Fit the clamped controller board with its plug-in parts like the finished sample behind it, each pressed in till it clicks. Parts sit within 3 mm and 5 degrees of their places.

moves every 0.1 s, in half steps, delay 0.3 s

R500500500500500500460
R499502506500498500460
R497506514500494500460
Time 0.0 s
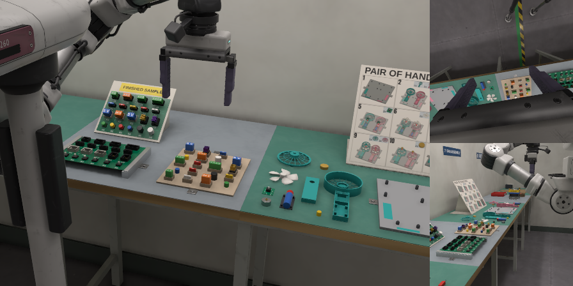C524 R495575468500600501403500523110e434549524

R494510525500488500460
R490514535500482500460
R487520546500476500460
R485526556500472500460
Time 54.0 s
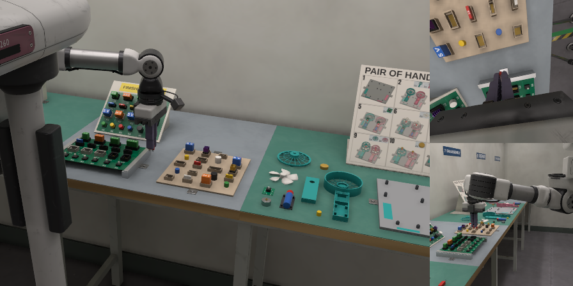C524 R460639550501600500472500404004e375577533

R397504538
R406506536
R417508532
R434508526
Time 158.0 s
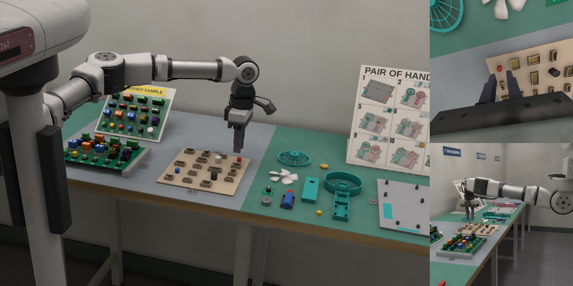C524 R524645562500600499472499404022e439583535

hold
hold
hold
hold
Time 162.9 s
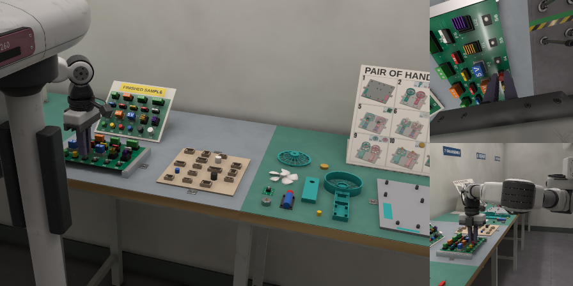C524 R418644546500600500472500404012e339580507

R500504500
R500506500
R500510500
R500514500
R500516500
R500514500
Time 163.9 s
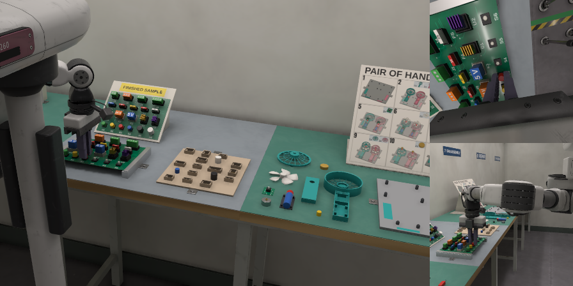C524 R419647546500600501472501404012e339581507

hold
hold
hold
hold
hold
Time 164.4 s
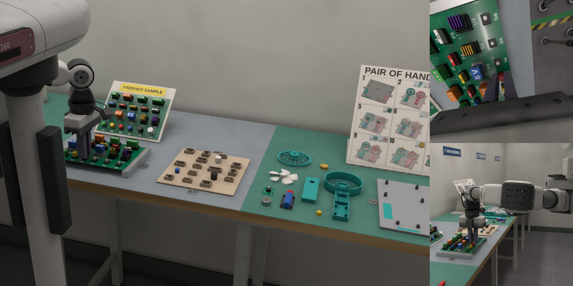C524 R418647546500600500472500404012e339581507

R500498500500500500510
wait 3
R500500500
hold
R500494500
R500482500
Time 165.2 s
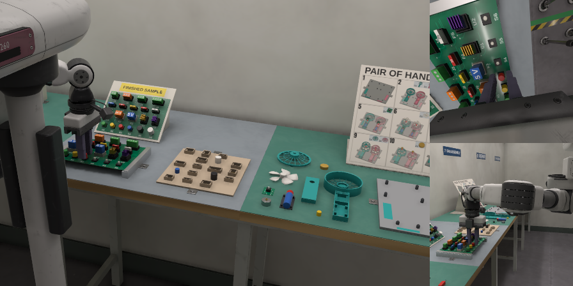C524 R418647546500600500472500404022e339581507

R513474499
R534474496
R557476495
R578482493
R592488491
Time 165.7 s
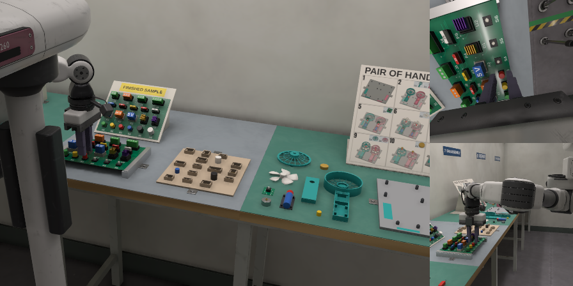C524 R419643546500600500472500404022e339579507

R601492489
R605496489
R607500490
R607504488
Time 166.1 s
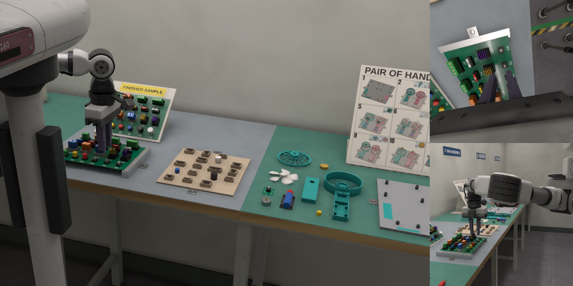C524 R432639545500600500472500404022e350576518

R607508488
R599512490
R588518492
R572522492e569520522
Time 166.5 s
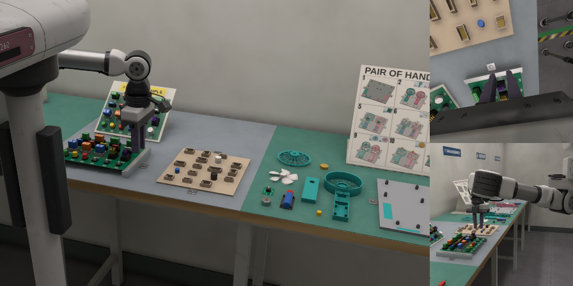C524 R458639542500600500472500404022e370574530

R553526494
R531526497
R513522499
R502514499
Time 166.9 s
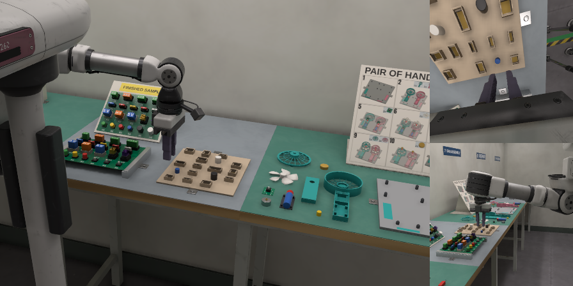C524 R478643541500600500472500404022e389577537

R500506500
hold
hold
hold
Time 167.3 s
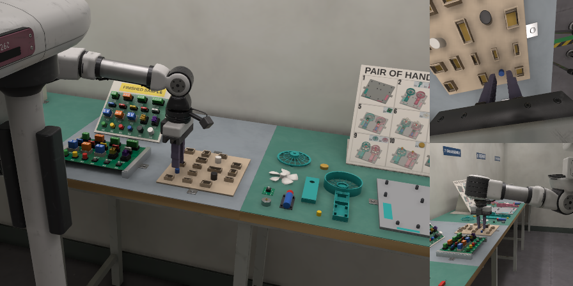C524 R482647540500600500472500404022e393579538

hold
R500512500
R500524500
R500524500
R500516500
hold
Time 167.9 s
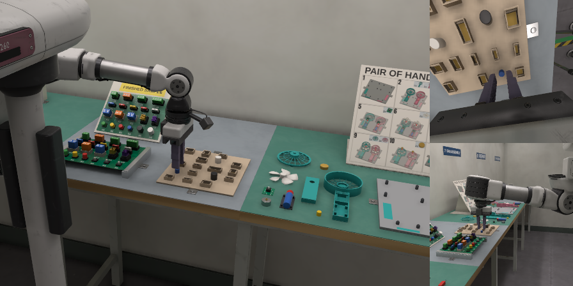C524 R482648540500600500472500404022e393580539

hold
R500500500500500500478
hold
hold
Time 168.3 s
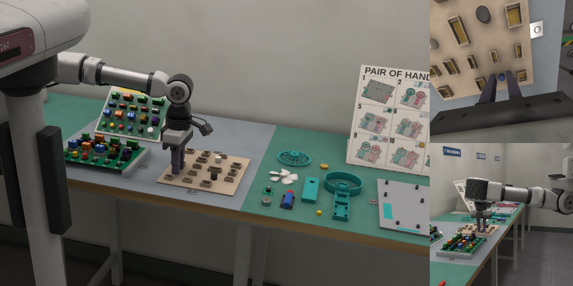C524 R482652540500600500472500404022e394582539

hold
hold
hold
R498490500
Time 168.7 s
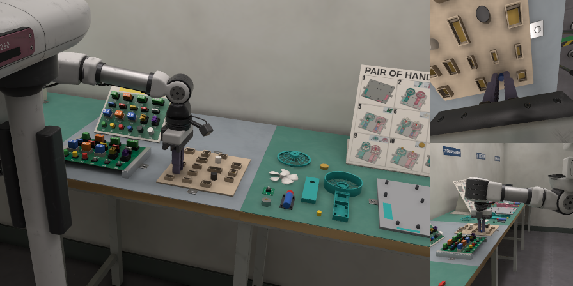C524 R482652540500600500472500404012e394582539

R496478501
R484466500
R469460503
R450460505
R433464505
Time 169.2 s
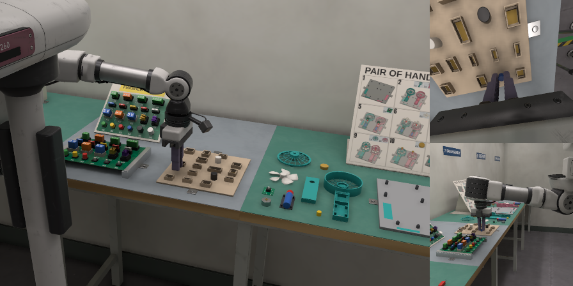C524 R481649540500600500472500404012e393581539

R419470506
R408480507
R404490508
R404496508
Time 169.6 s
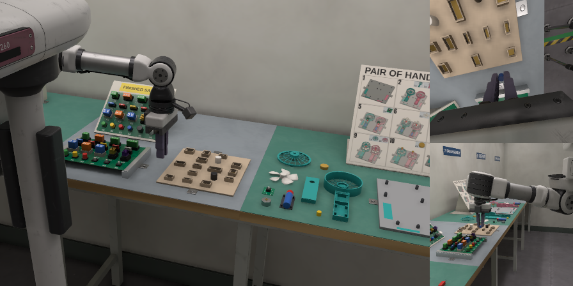C524 R469641541501600500472500404012e382576535

R404502508
R404506507
R412510506
R424512507
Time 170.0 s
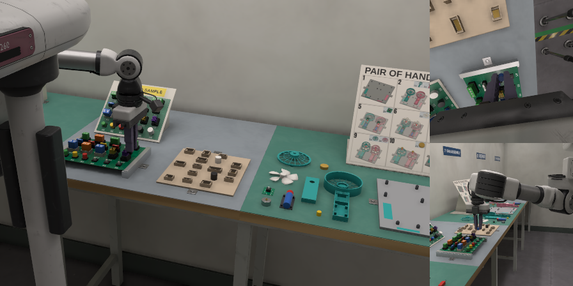C524 R448638542501600500472500404012e363575526

R441516505
R456518504
R475518502
R492516500
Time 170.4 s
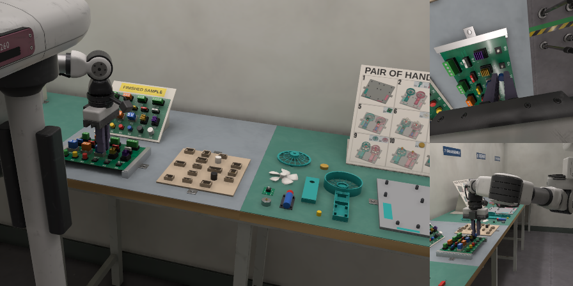C524 R430641544501600500472500404012e347576515

hold
hold
R500500500
hold
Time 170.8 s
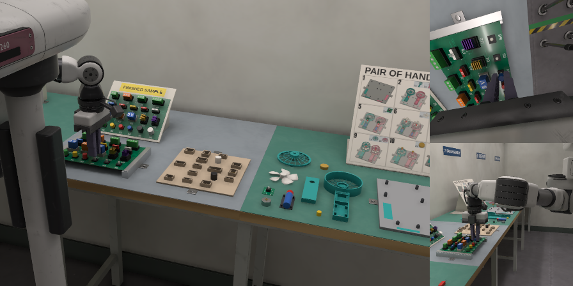C524 R426644544500600500472500404012e343578511

hold
R500504500
R500508500
R500510500
R500512500
R500514500
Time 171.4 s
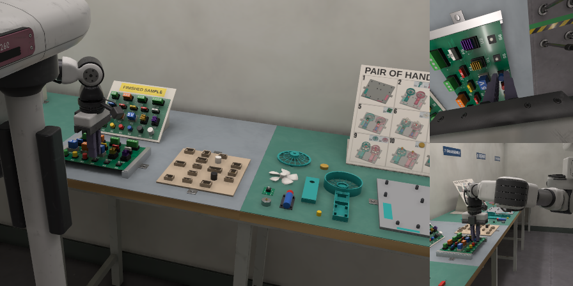C524 R426645544500600500472500404012e343579511

R500514500
R498514500
hold
R500508500
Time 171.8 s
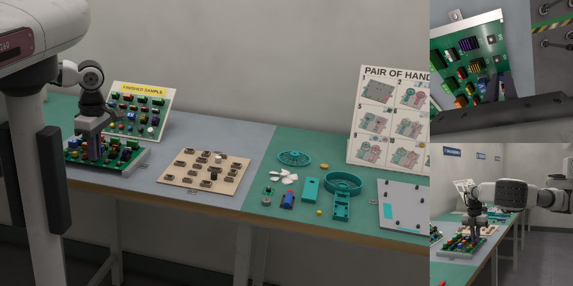C524 R426647544500600500472501404012e343580511

R500500500
R500498500
hold
hold
hold
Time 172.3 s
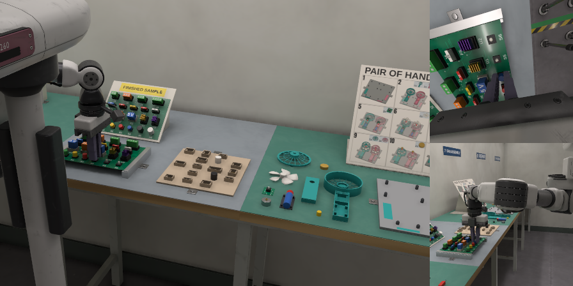C524 R426647544500600500472500404012e343580512

hold
R500498500500500500510
hold
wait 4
R500494500
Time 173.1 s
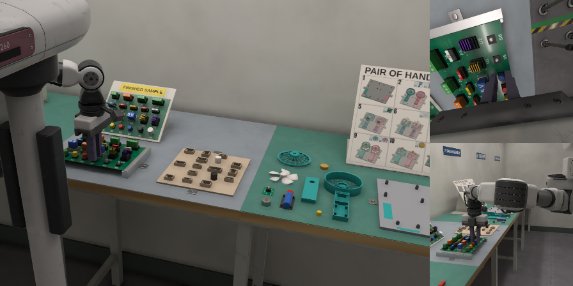C524 R426647544500600500472500404022e343580511

R500484500
R511478498
R532478495
R557484493500500500505e540496538
R574490490
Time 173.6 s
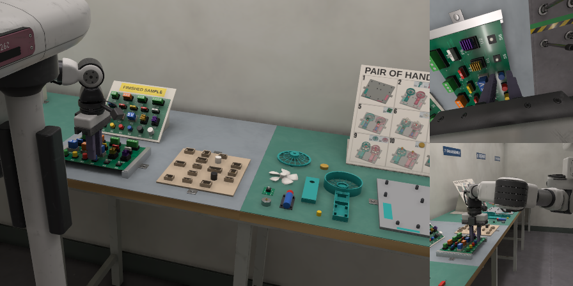C524 R426645544500600500472500404022e343579511

R585494489
R593496487
R598496486
R600498486
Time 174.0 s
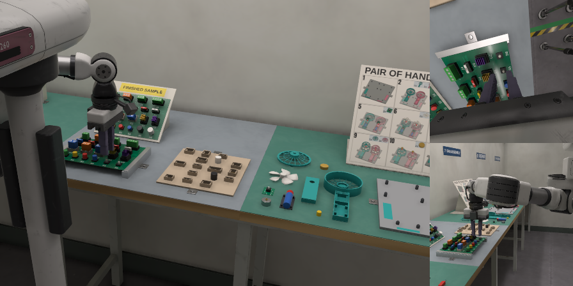C524 R437641543500600500472500404022e351577518

R598500486
R598500486
R598500486
R598500486
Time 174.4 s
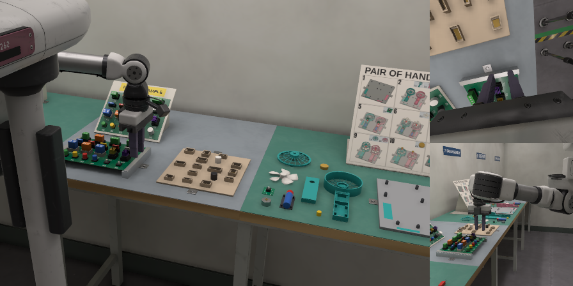C524 R457641540500600500472500404027e369576530

R598502486
R598504486
R591508486
R583510488
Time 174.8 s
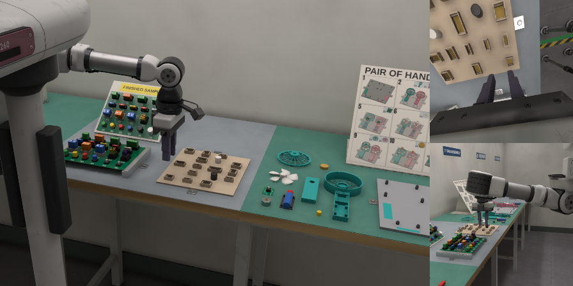C524 R479641537500600500472500404027e390575537

R568512491
R553514494
R534514496
R517514498
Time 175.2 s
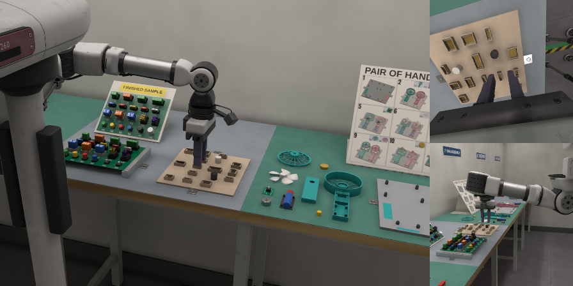C524 R499642535500600499472499404027e410577539

R504512499
hold
hold
hold
